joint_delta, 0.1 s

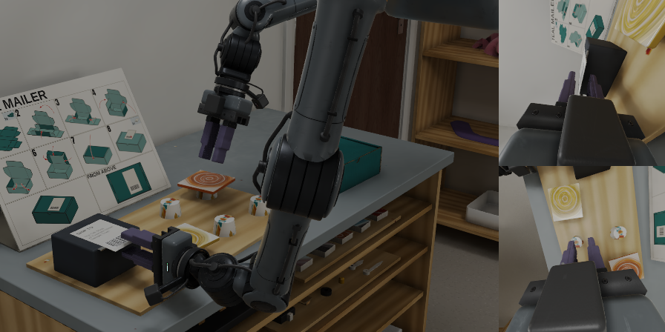R joints 62 17 -88 73 -56 -7 47, 495 28 1011, 0 42 -91, 100 0 0, 24. L joints 0 22 -56 55 62 17 -38, 461 282 924, 100 4 1, 1 0 -100, 26. Torso joints 738. Base. Camera -464 1110 1548, 58 -73 -36, -78 -63 1

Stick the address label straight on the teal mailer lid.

L504499501497496498500500 B500500500
